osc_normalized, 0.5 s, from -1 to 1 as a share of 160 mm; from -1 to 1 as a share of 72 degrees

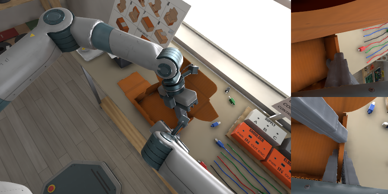R 616 -104 26, 56 -2 -83, -4 -100 0, 9. L 644 -98 82, 1 -57 -82, -4 -82 57, 0. Base. Camera 389 -88 601, 37 29 -88, 74 -67 9

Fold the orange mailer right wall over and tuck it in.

[0.000, 0.000, 0.000, 0.000, 0.000, 0.000, 0.88, 0.002, 0.001, -0.010, 0.000, 0.000, 0.000, 1.00, 0.000, 0.000, 0.000]
